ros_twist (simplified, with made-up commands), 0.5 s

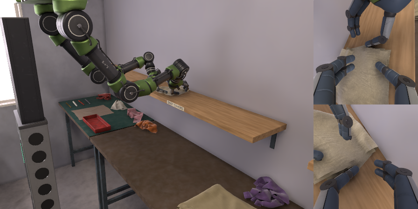R 739 -112 1177, 69 37 -63, 72 -45 53, 35, tips 0 -24 145, 12 28 147, -12 28 147. L 698 -31 1182, 55 -56 -62, -82 -20 -54, 47, tips 0 31 145, 12 -33 147, -12 -33 147. Base. Camera -216 -1269 1607, 52 79 -33, 83 -55 0

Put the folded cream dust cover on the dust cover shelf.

right_twist: {linear: {x: -0.035, y: 0.000, z: 0.001}, angular: {x: 0.00, y: 0.00, z: 0.00}}
right_gripper: {position: 0.048}
right_thumb: {thumb_x: 0.000, thumb_y: -0.009, thumb_z: -0.001}
right_index: {index_x: 0.000, index_y: 0.000, index_z: 0.000}
right_middle: {middle_x: 0.000, middle_y: 0.000, middle_z: 0.000}
left_twist: {linear: {x: 0.000, y: 0.000, z: 0.000}, angular: {x: 0.00, y: 0.00, z: 0.00}}
left_gripper: {position: 0.055}
left_thumb: {thumb_x: 0.000, thumb_y: 0.007, thumb_z: 0.002}
left_index: {index_x: 0.000, index_y: 0.000, index_z: 0.000}
left_middle: {middle_x: 0.000, middle_y: 0.000, middle_z: 0.000}
cmd_vel: {linear: {x: 0.000, y: 0.000}, angular: {z: 0.000}}
